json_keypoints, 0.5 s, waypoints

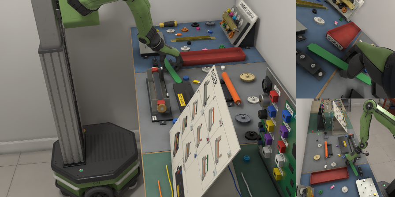R 426 -275 15, 0 0 -100, 99 13 0, 37, tips 15 21 124, 24 73 125, 6 73 126, -10 40 66. Base. Camera 158 -1817 843, 8 84 -53, 99 -14 -6
{"arm": {"points": [425.3, -275.4, 135.3, 397.6, -278.6, 15.2, 453.9, -271.5, 15.5], "thumb": [15.1, 21.2, 124.2], "index": [24.1, 72.8, 125.1], "middle": [6.4, 73.2, 125.6], "ring": [-10.1, 40.0, 66.1]}, "base": [0.0, 0.0, 0.000]}

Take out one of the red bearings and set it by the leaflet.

{"arm": {"points": [424.4, -276.2, 252.1, 396.7, -279.4, 132.0, 453.2, -272.3, 132.3], "thumb": [15.4, 21.8, 124.2], "index": [24.1, 72.9, 125.0], "ring": [-10.1, 40.8, 65.8]}, "base": [0.1, 0.0, 0.000]}
